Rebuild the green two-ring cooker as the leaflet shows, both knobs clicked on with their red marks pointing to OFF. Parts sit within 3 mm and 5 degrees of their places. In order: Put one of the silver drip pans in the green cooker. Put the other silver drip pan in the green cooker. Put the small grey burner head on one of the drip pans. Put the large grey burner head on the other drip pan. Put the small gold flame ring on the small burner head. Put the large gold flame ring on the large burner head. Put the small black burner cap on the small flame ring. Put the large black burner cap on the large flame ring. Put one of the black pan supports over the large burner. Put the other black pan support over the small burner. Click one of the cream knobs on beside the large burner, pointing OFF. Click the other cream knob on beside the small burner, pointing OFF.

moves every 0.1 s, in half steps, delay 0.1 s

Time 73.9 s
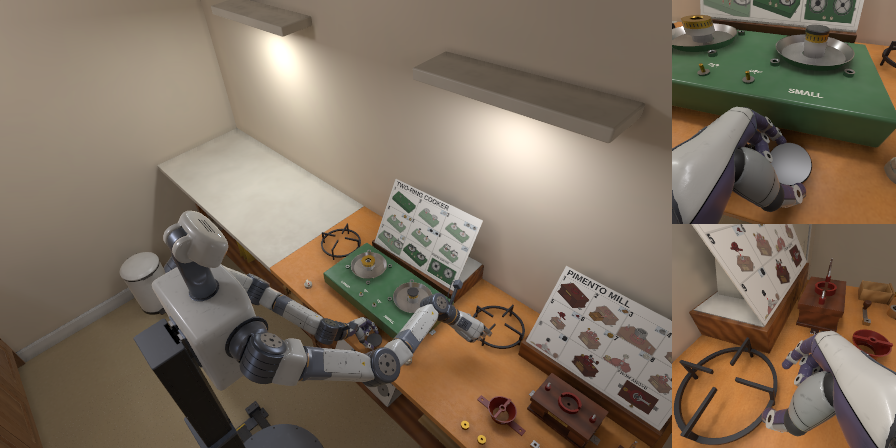C541 R589837483543582538567500426036t515511624i515582626m506543574r490540566l478540559e499785420 L496863496558579480467500405035t516488624i515420625m506456569r490460561l479460555e389810523

L500472500e502492514
L502446501m500500497r500499498l500499498e505486521
L502424501e507484525
L501410508e506482529
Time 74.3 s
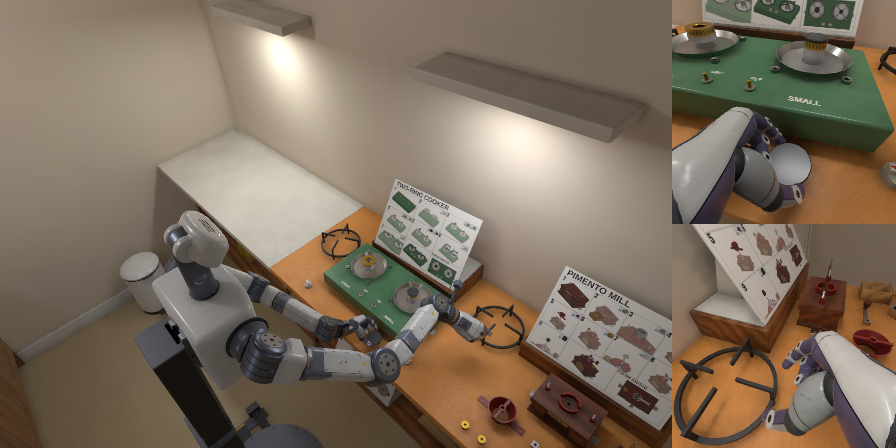C541 R590837483543582538567500426036t515511624i515582626m506543574r490540566l478540559e499785420 L496858496558579480467500405035t515488624i515420625m506456565r490459558l479460552e390809525

L499402522m500499498r500499499l500499499e506476536
L500414547e498472548
L502436576e487470555
L502460600t502482498r499499499e477468560
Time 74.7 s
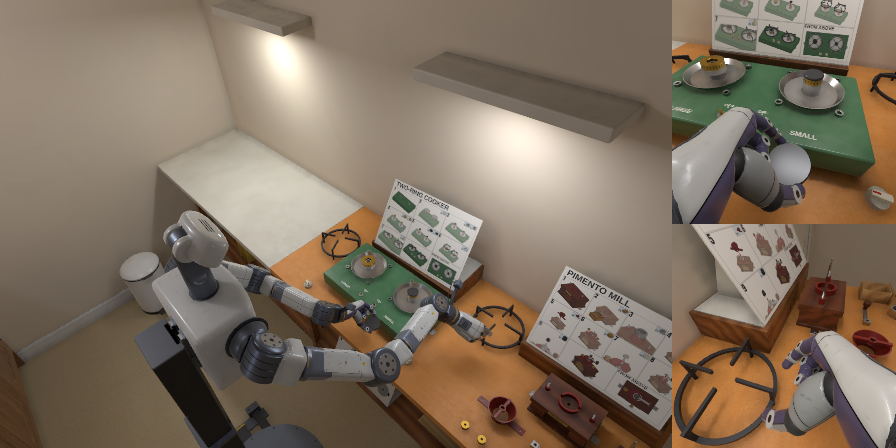C541 R589837482543582539567500426036t515511624i515582626m506543574r490540566l478540559e499785420 L496839501558579480467500405036t515488624i515420625m506456563r490458557l478459551e390804532

L502474610e472468559
L501482612e470468555
L500486609e471468550
L502486610e472466546
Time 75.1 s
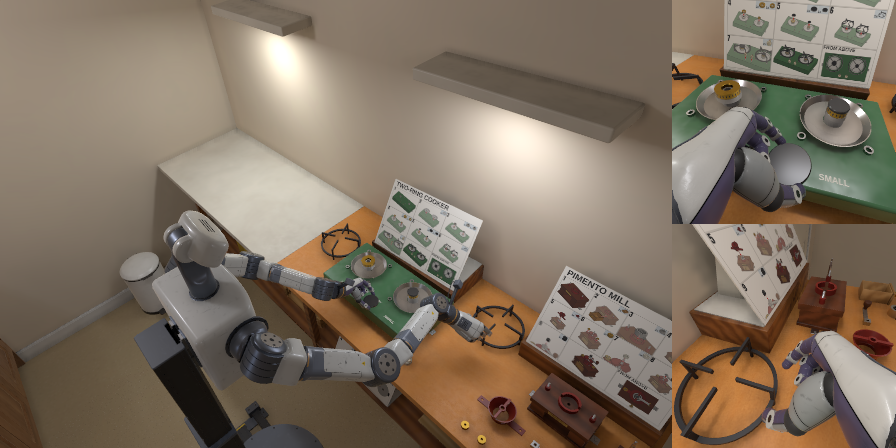C541 R589837483543582538567500426036t515511624i515582626m506543574r490540566l478540559e499785420 L496833522558579480467500406036t515488624i515420625m506455562r489458556l478459551e385798544

L502490610e475468541
L502490613e477468538
L500492609e481468533
L501490612e485468531
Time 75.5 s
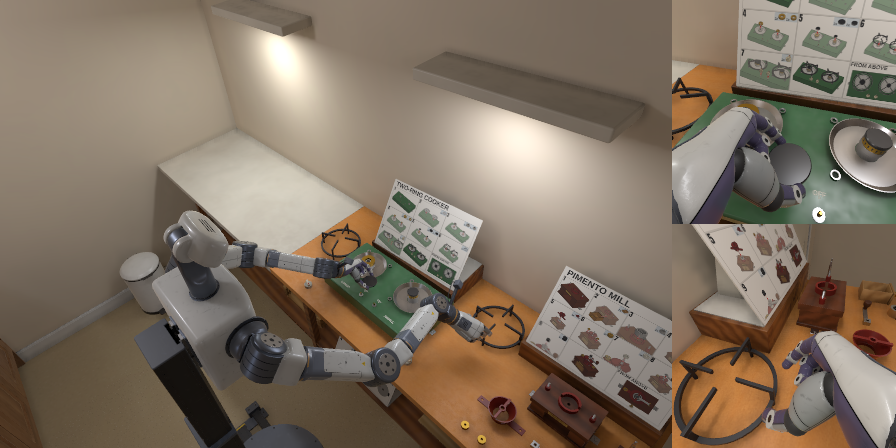C541 R589837483543582538567500426036t515511624i515582626m506543574r490540566l478540559e499785420 L496831545558579480467499406036t515488624i515420625m506455562r489458556l478459551e380791552

L500494609e488468526
L500498602e495472521
L501502590e498478516
L501512567e501488508
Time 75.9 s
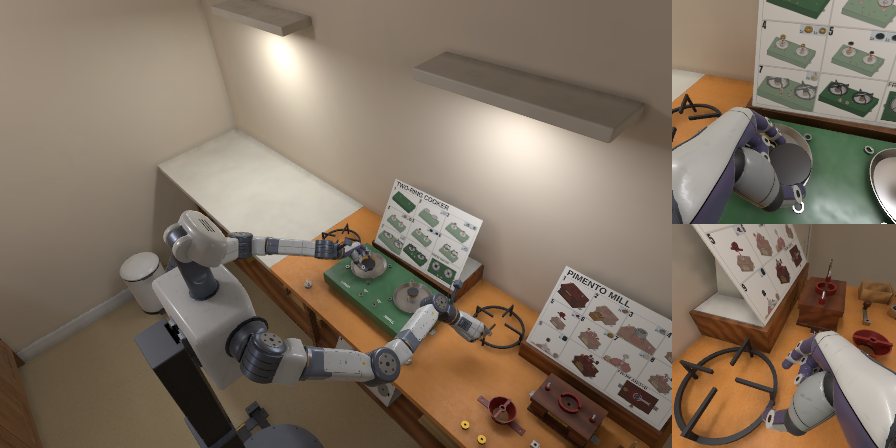C541 R589837483543582538567500426036t515511624i515582626m506543574r490540566l478540559e499785420 L496829567558579480467500406036t515488624i515420625m506455562r489458556l478459551e377785558

L501520540
L499520519
L498512506
hold
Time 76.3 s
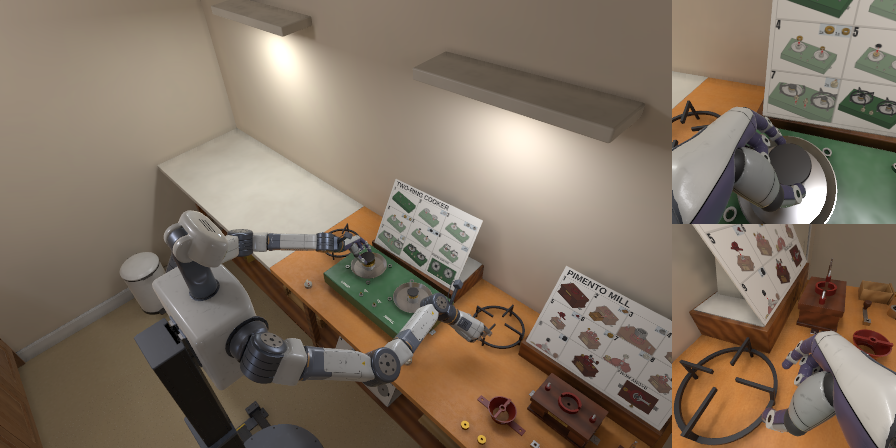C541 R589837483543582538567500426036t515511624i515582626m506543574r490540566l478540559e499785420 L496833577558579479467499406036t515488624i515420625m506455562r489458556l478459551e378783559

hold
L501500498
L501504498
L503508500
L502510501
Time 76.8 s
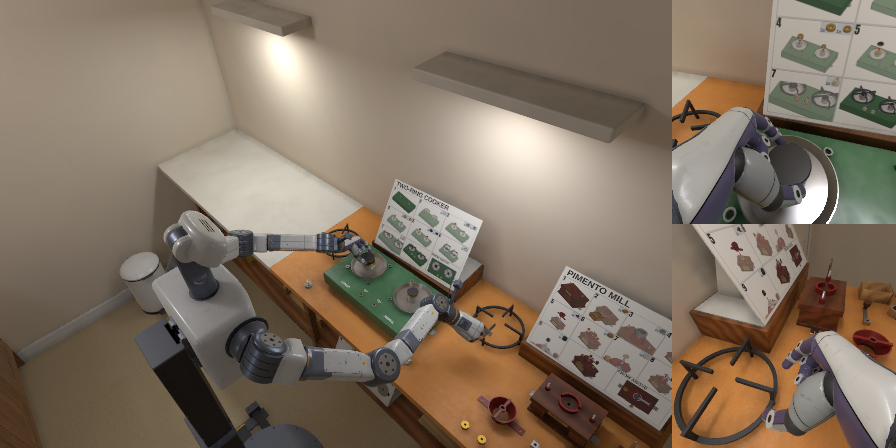C541 R589837483543582538567500426036t515511624i515582626m506543574r490540566l478540559e499785420 L496834577558579480467500405036t515488624i515420625m506455562r489458556l478459551e378784558

L500512500
L499512502
L500512500
L500508500
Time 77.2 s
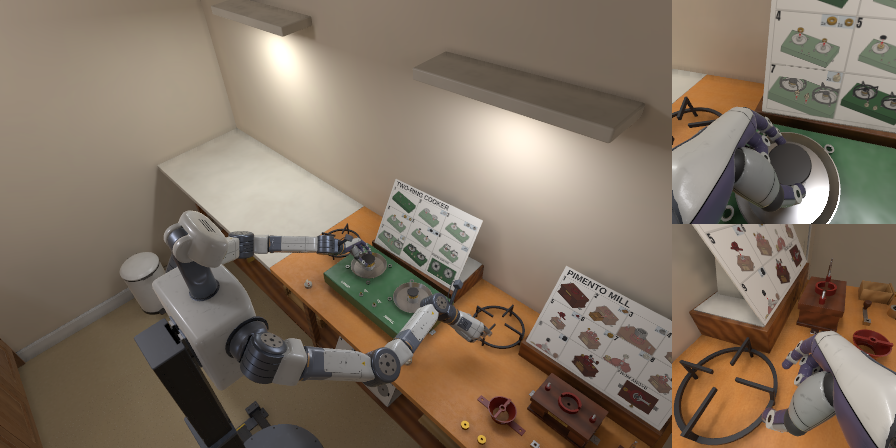C541 R589837483543582538567500426036t515511624i515582626m506543574r490540566l478540559e499785420 L497836577558579480467500405036t515488624i515420625m506455562r489458556l478459551e379785558

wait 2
L500502500t501487499i501513499
Lt500496500i500504500
L500504500t500501500i500499500
Lt500503500i500497500
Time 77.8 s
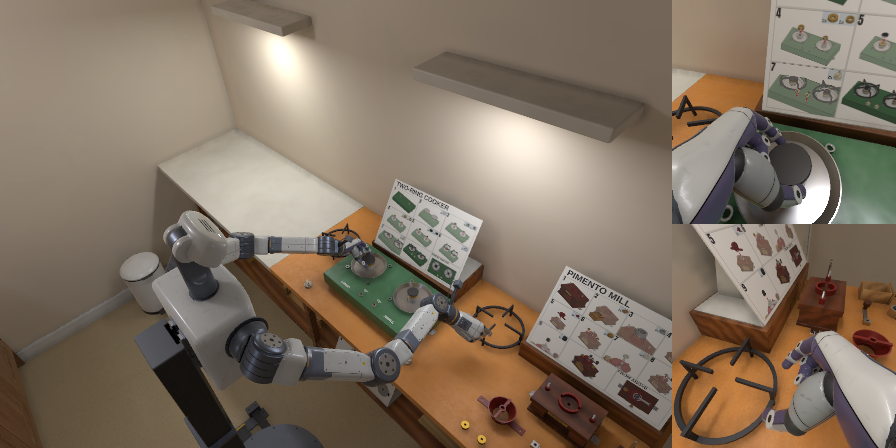C541 R589837483543582538567500426036t515511624i515582626m506543574r490540566l478540559e499785420 L497837577558579480467500405037t515489624i515420625m506455562r489458556l478459551e379785557

Lt500505500i500495500m500500501r500500501
Lt499508500i500491500m500501505r501502503l500501501
Lt500505500i501494500m500501506r500502506l501502505
Lt500502500i500497500m500500506r500501504
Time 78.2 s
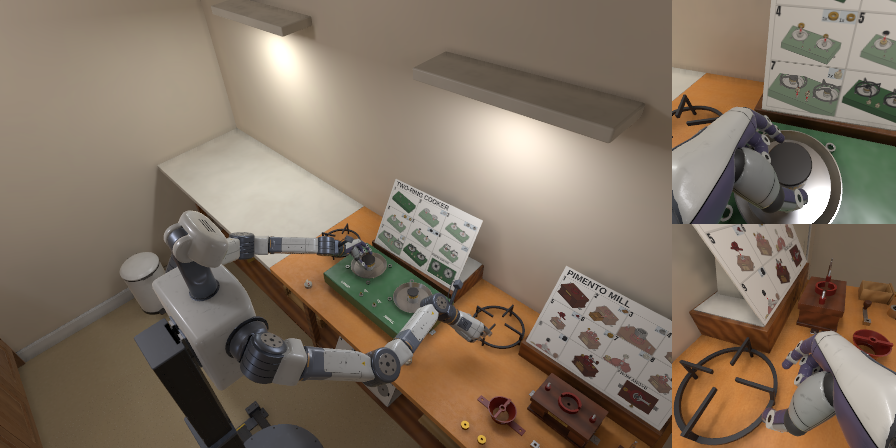C541 R589837483543582538567500426036t515511624i515582626m506543574r490540566l478540559e499785420 L497838577558579480467500405047t515496625i515412625m506456566r490459558l478459552e379785557

Lm500500506r500500503
L500498500t500499500m500500505r500500502l500500502
L500496500r500500502
Lm500500502r500500502l500500502
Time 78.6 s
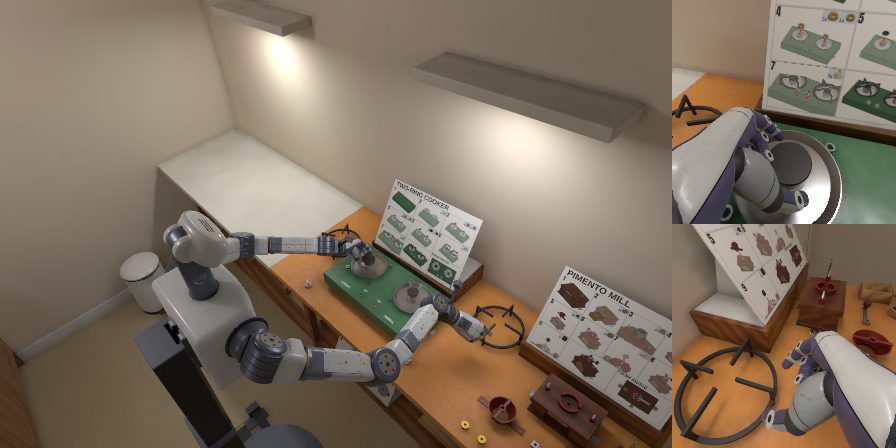C541 R589837483543582538567500426036t515511624i515582626m506543574r490540566l478540559e499785420 L497837577558579480467500405048t515496624i515410625m506456573r490459563l478461556e379785557

L499494502r500500502
L495484506r500500502l500500502
L488474516r500500502
L476474537502502501500l501500501
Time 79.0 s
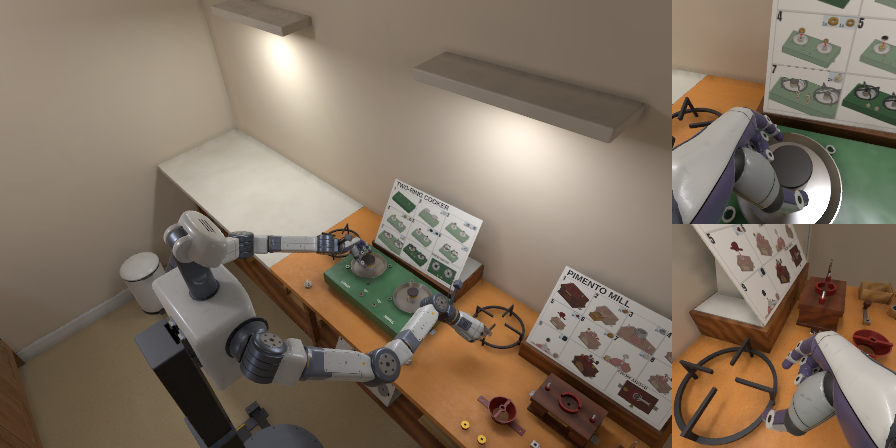C541 R589837483543582538567500426036t515511624i515582626m506543574r490540566l478540559e499785420 L496835578558579480467500405048t515496624i515410625m506456574r490459565l478461559e378785558

L463478557l501500501e467470528
L450488575502502501500e460464531
L442496587500504500500
L439504591499504502500
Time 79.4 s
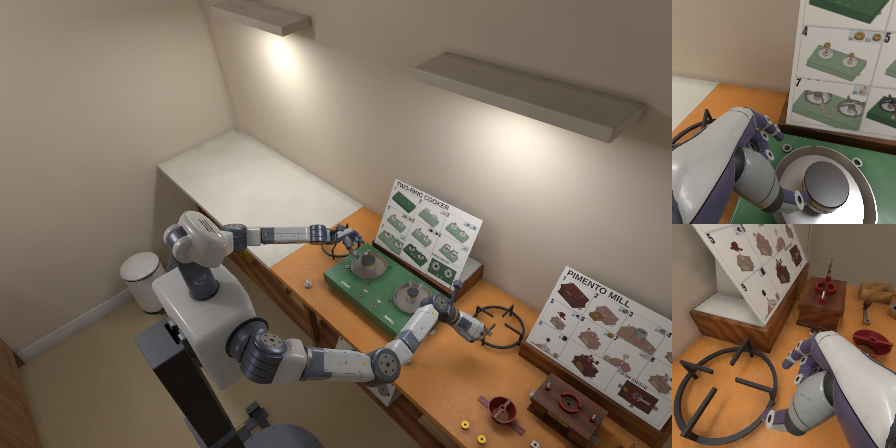C541 R589837483543582539567500426036t515511624i515582626m506543574r490540566l478540559e499785420 L487832590557580480466501406048t515496624i515411625m506456574r490459566l479461560e372779563

L437510593500504503500
L436514595500504503500
L437516593500504503500
L437520593
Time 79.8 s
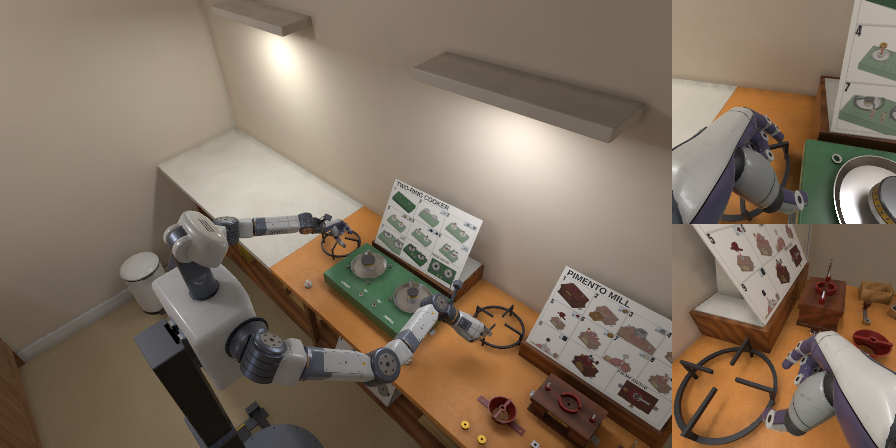C541 R589837483543582539567500426036t515511624i515582626m506543574r490540566l478540559e499785420 L474834609555581478463500407048t515496624i515411625m506456574r490459566l479461560e365773567

L440522590502504501500
L448526578
L458526568502502501500
L469530547
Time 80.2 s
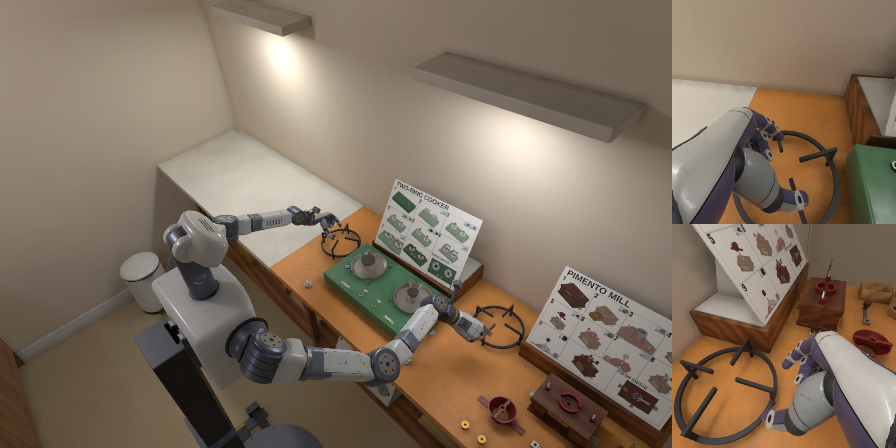C541 R589837483543582538567500426036t515511624i515582626m506543574r490540566l478540559e499785420 L462838627554581477461500408048t515496624i515411625m506456574r490459566l479461560e365772567

L480526530502502501500
L491516513
hold
L500500500500500500500
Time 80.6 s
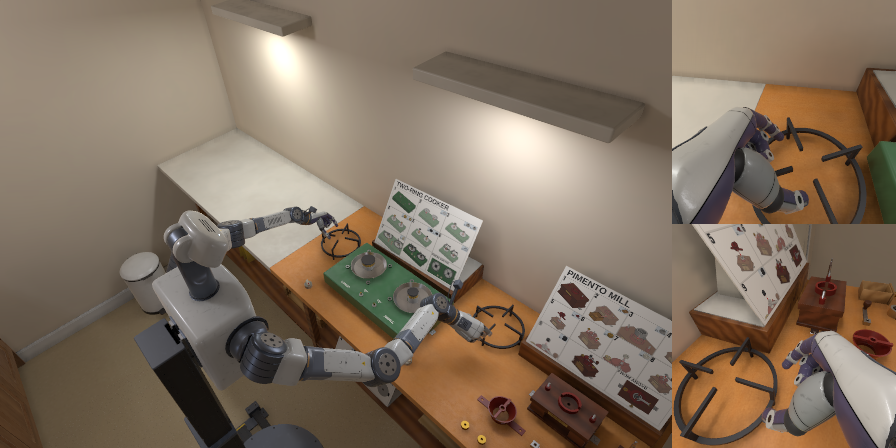C541 R589837483543582538567500426036t515511624i515582626m506543574r490540566l478540559e499785420 L459843632553581477460500408048t515496624i515411625m506456574r490459566l479461560e370777564

hold
hold
hold
hold
Re505500496 L500498500e495496506
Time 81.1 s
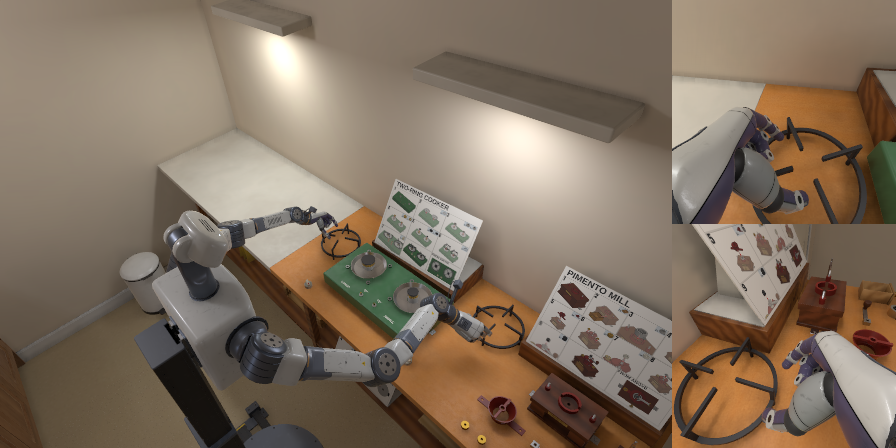C541 R589837483543582538567500426036t515511624i515582626m506543574r490540566l478540559e499785420 L459843632553581477460500408048t515496624i515411625m506456574r490459566l479461560e370777564

R500498500e507506493 Le490498510
Re506514492 L499498502e485504511
Re506522492 Le483510510
Re507524490 Le482512511
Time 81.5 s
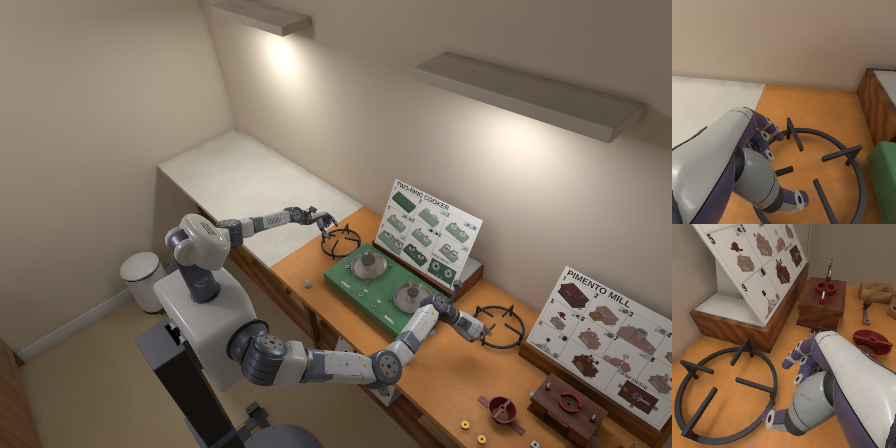C541 R589837483543582538567500426036t515511624i515582626m506543574r490540566l478540559e500786419 L459843632553581477460500408048t515496624i515411625m506456574r490459566l479461560e368777566

Re508528489 Le481514513
Re508530489 Le481516513
Re509532491 Le481518513
Re509532491 Le482520511
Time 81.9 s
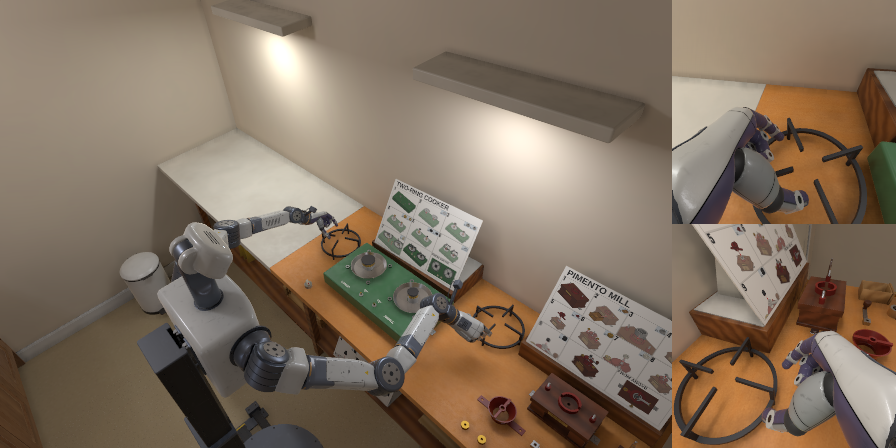C541 R589837483543582539567500426036t515511624i515582626m506543574r490540566l478540559e502792417 L459842632553581477460500408048t515496624i515411625m506456574r490459566l479461560e364780568

Re509532491 Le483520510
Re507530493 Le484520508
Re508528496 Le487520508
R500500500e508524496 Le489518505
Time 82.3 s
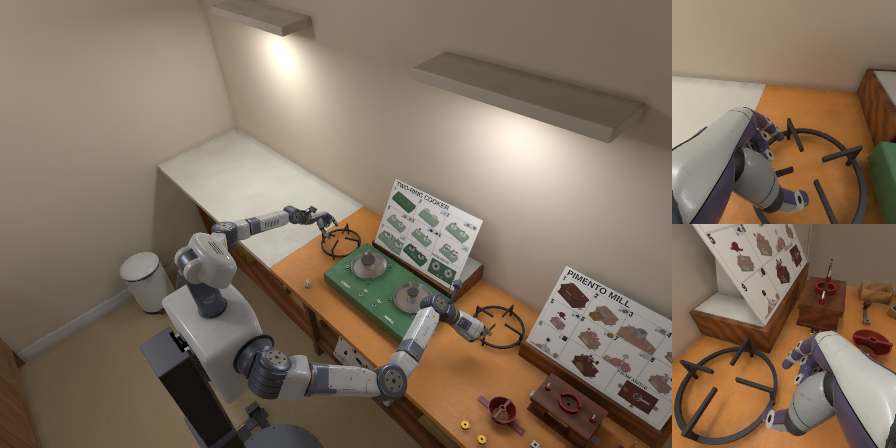C541 R589837483543582538567500426036t515511624i515582626m506543574r490540566l478540559e503799415 L459842632553581477460500408048t515496624i515411625m506456574r490459566l479461560e361784570

Re505522496 L500500500e491516506
Re504518498 Le493514503
R500502500e503514500 Le496512502
Re503508500 L500500500
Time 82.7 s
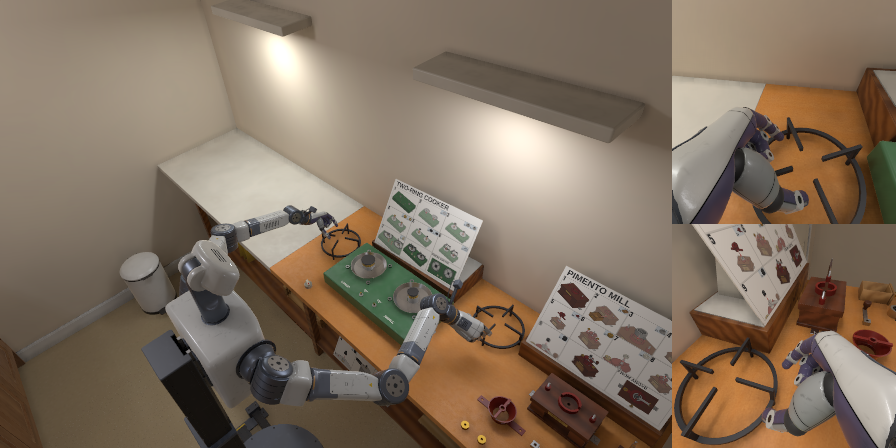C541 R589836483543582539567500426036t515511624i515582626m506543574r490540566l478540559e505803414 L459842632553581477460500408048t515496624i515411625m506456574r490459566l479461560e359787571

hold
hold
hold
R500502497 L503502500
R503502490500502500500 L511502495500502500500 B500500503
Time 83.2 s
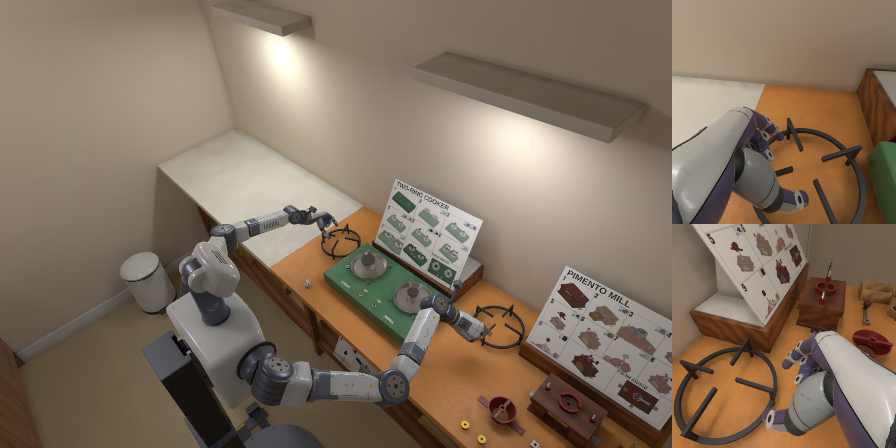C541 R589837483543582538567500426036t515511624i515582626m506543574r490540566l478540559e505804414 L459842632553581477460500408048t515496624i515411625m506456574r490459566l479461560e358788571

R505500479500504500500 L521500491500504500500 B500500507
R506500468500506500500 L531500488500504500500 B500500511
R507500458500506500500 L539500484500506500500 B500500514
R509502449500506500500 L547500481500506500500 B500500517
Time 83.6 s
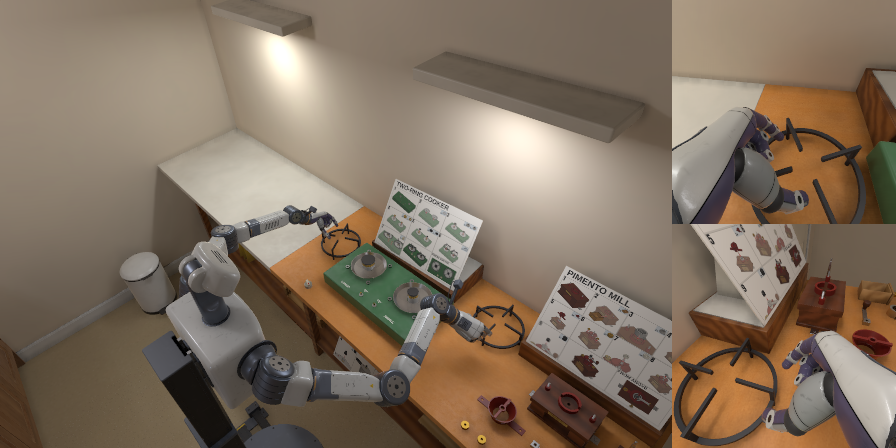C541 R589837483543582538567500426036t515511624i515582626m506543574r490540566l478540559e506804414 L459842632553581477460500408048t515496624i515411625m506456574r490459566l479461560e359789571

R511500443500508500500 L553500478500508500500 B500500519
R513502436500508500500 L558500475500508500500 B500500521
R512502435500508500500 L560500474500508500500 B500500521
R513500435500510500500 L562500474500508500500 B500500521
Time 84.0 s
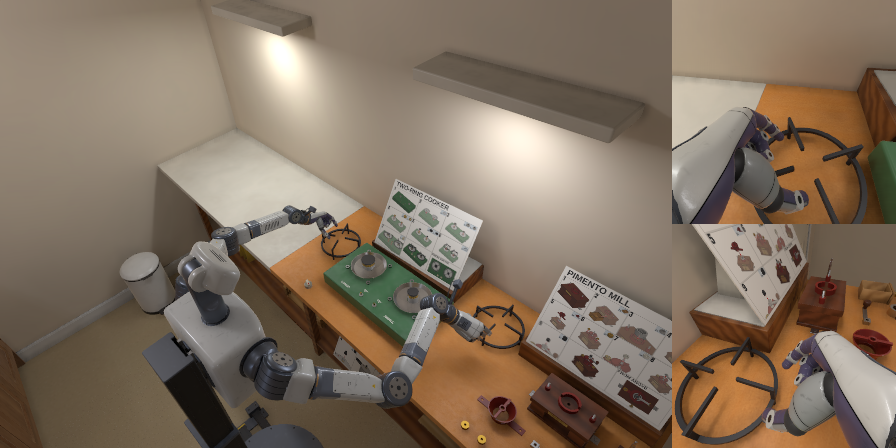C541 R589837483543582539567500426036t515511624i515582626m506543574r490540566l478540559e507805413 L458842632553581477460500408048t515496624i515411625m506456574r490459566l479461560e360790569

R512500438500510500500e504494456 L559500475500510500500 B500500521
R511500443500508500500 L556500477500508500500 B500500519
R511500447500506500500 L549500480500506500500 B500500517
R509500453500506500500 L542500482500506500500 B500500515
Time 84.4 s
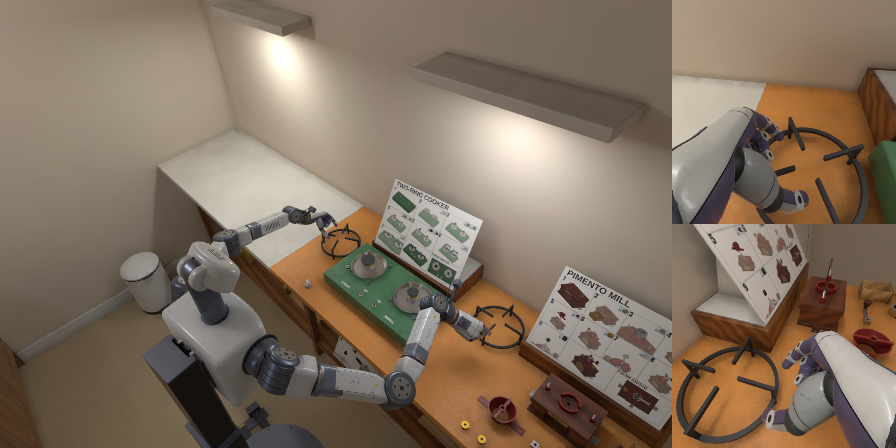C541 R589837483543582538567499426036t515511624i515582626m506543574r490540566l478540559e510805412 L458842632553581477461500408048t515496624i515411625m506456574r490459566l479461560e362791566

R507500465 L532500487500506500500 B500500512
R504500476500504500500 L524500490 B500500508
R504500487 L513502496 B500500504
hold
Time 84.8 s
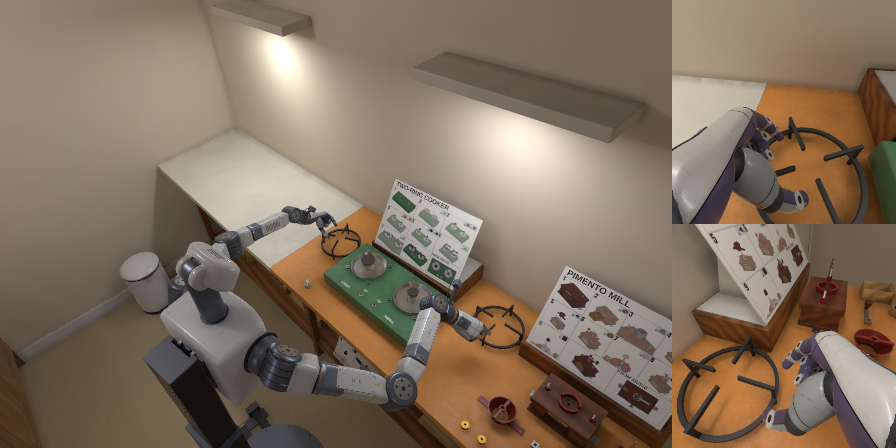C541 R589837483543581539567499426036t515511624i515582626m506543574r490540566l478540559e511804411 L458842632553581477461500408048t515496624i515411625m506456574r490459566l479461560e364791564

L500500500
hold
hold
R513504507t500506500i500494500 L500500500
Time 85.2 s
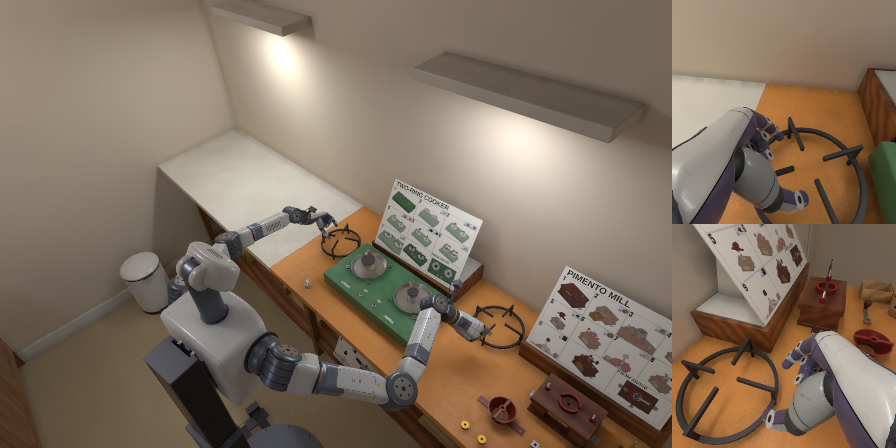C541 R589837483543581539567500426036t515511624i515582626m506543574r490540566l478540559e511804411 L458843632553581477461500408048t515496624i515411625m506456574r490459566l479461560e364791564

R527510516t500512500i500488500
R541514525t500512500i500488500
R548518529t500509500i500494500
R550516529t500503500i500497500
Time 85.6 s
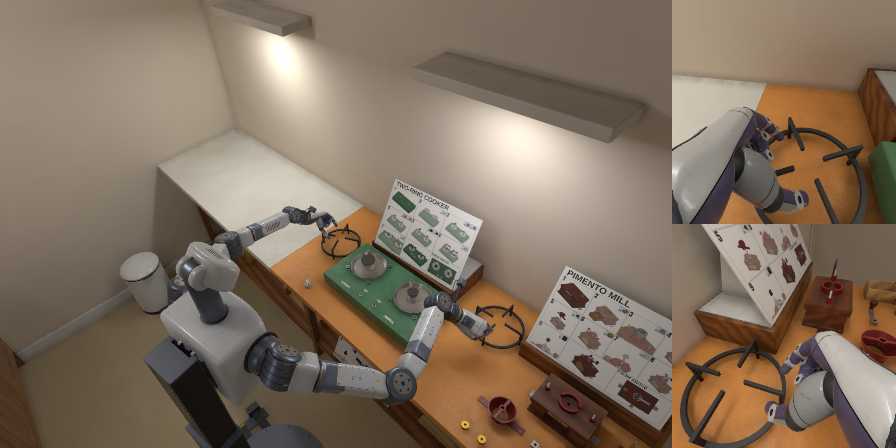C541 R594839486543582539567500426021t515521624i515571626m507543574r490540566l478540559e511804417 L458842632553581477461500408048t515496624i515411625m506456574r490459566l479461560e364791564

R546516528t500499500i500497500
R538512522501502499500t500505499i501492499m500500499r500500499l501500499
R528508518t500501500i499500500m500500501r500500501l501500500
R515504507i499502500r500500501
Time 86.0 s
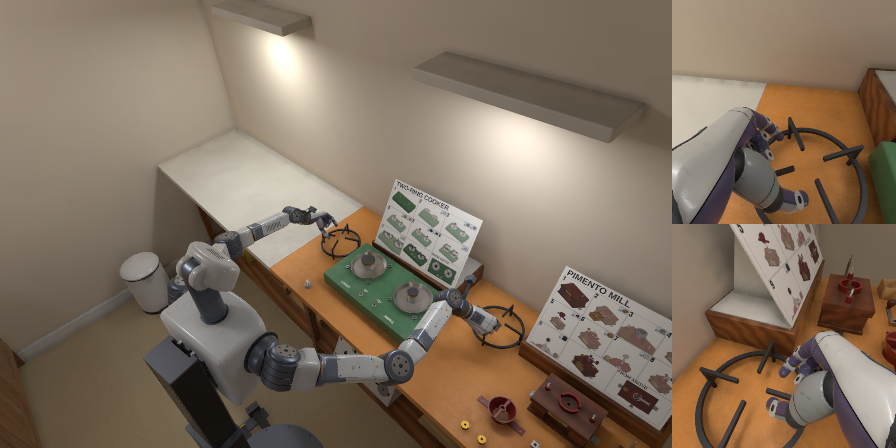C541 R603842492543582539567500426015t515525624i516566625m507543574r490540566l478539559e510802430 L458843632553581477461500408048t515496624i515411625m506456574r490459566l479461560e364791564

R506502503500500500500
R500500500
hold
hold
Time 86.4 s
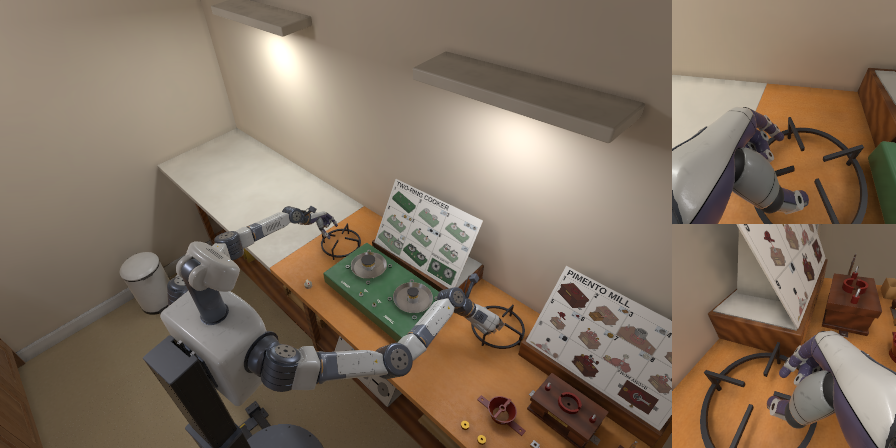C541 R605842493543581539567500426015t515525624i515568625m507543575r490540566l479539559e510800433 L458842632553581477461500408048t515496624i515411625m506456574r490459566l479461560e364791564

R499518504t500503499i501496499m500500499r500500499 L501510499t500489500i501512500
R497534506t500508498i501492498m500500498r500500498l500500499 L501518496
R497538506t500502500i500498500m500500499r500500499l500499500 L501524496t500490500i500511500
R500528500t500505499i500496499m500500499r500500499l500500499 L500522500t500491500i500512500
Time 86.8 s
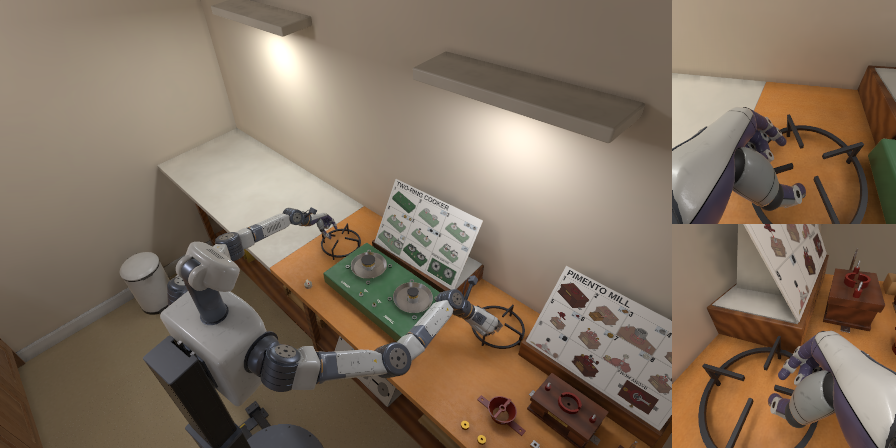C541 R605847494543581539567500426008t515530623i516562624m507543573r490540565l479539559e509801435 L458845632553581477461500408033t515487625i515421625m506456574r490459566l479461560e364792564

R500516500t499497501i499504501m500500501r500500501l500500501 L500520500t500491500i500511500
Rt500497501 L500516500t500491500i500506500
L500512500t500500499i500503499
L500510500t500494498i500509498m500500498r500500498l500500499
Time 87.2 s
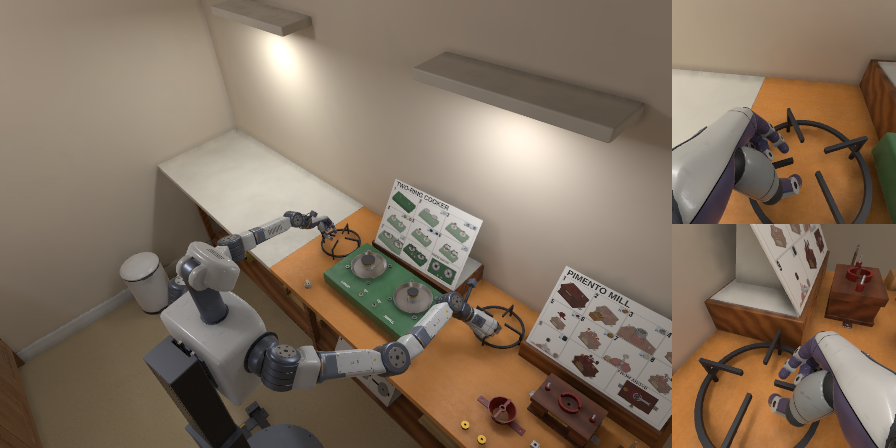C541 R605849494543581539567500426011t515528624i515566625m507543574r490540566l479539559e508802436 L458849631553581477461500408018t515476625i515432626m506456574r490459566l479461560e366794563

L500506500t500499500i500502500m499500500r500501500l500501500
Lt501493499i501505499m500500499r500500499l500500499
Lt501487497i502510497m500500497r500500497l501500497
Lt500500501i499500500m500500501r500500501l500500501
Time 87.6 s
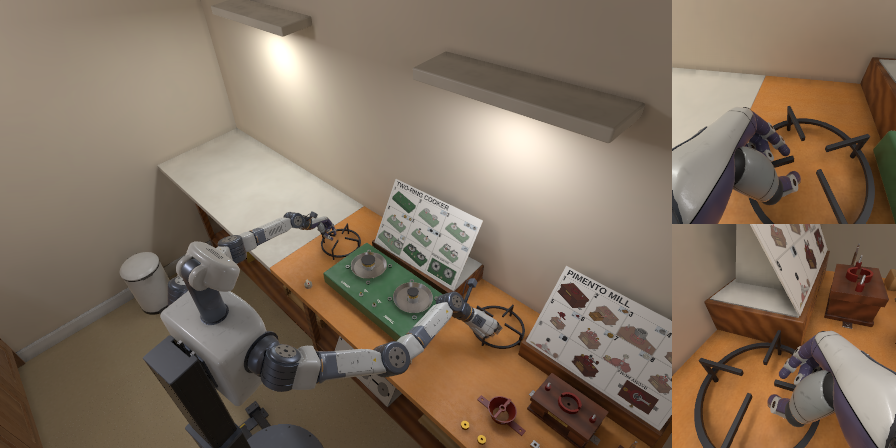C541 R605849494543581539567500426012t515528624i515566625m507543574r490540566l479539560e508802436 L458850632553581477461500408010t516472623i516438624m506457573r490460565l479461559e366795562

Lt500498500i500502500m500500501r500499500l500499500
Rt500506500i501495500 Lt499502502i499492502m500500502r500500502l500500502
R501500499 L501500501t499498501i499494501
Rt500506500i501495500 Lt499497501m500500501
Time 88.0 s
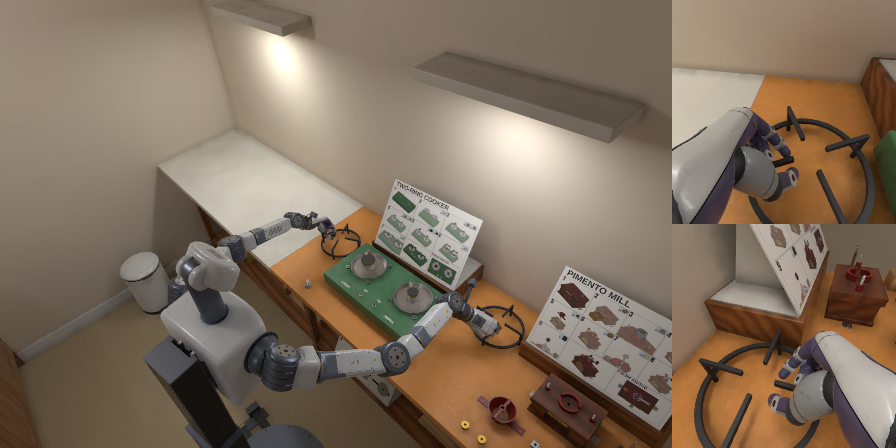C541 R605849494543581539567500426008t515530625i515564625m507543574r490540566l479539560e508802436 L458850632553581477461500408007t515469624i516437625m506457574r490460566l479461559e366795562

R501500499t500505500i500495500 L503500503t500495500
R503500497t500504500i500495500 Lt500495500
Rt500505500i500495500 L501500501t500495500i500499500
R500500497t500505500i501495500 L500500503t500496500
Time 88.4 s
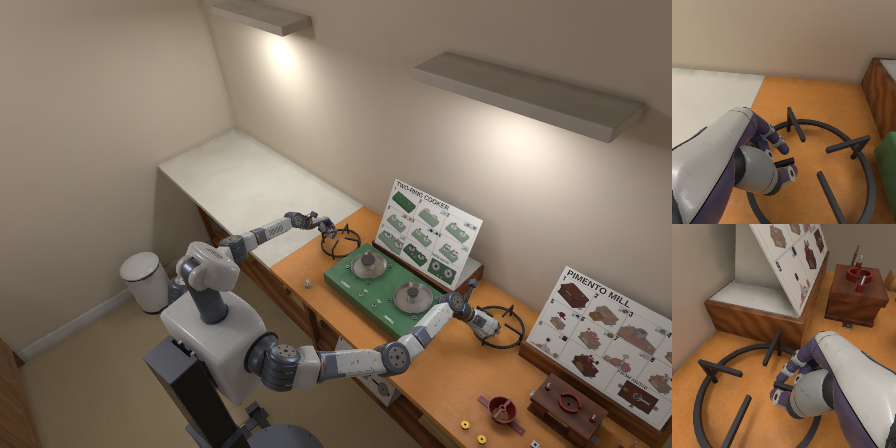C541 R605849493543581539567500426000t515536625i516557626m507543574r490540566l479539560e508802436 L459850632553581477461500408004t515464624i515434625m506457574r490460566l479461560e367795562

R500500497t500501500i501495500 Lt500499500
Rt500507498i501493498 L500500503t501492497i501508498m500500499r500500499l500500499
Rt502520492i503482492m500500498r500500498l500500498 Lt502481492i503519494m500500497r500500497l500500498
Rt503532485i505473485m500500497r500500497 Lt503471486i504527489m500500497l501500497
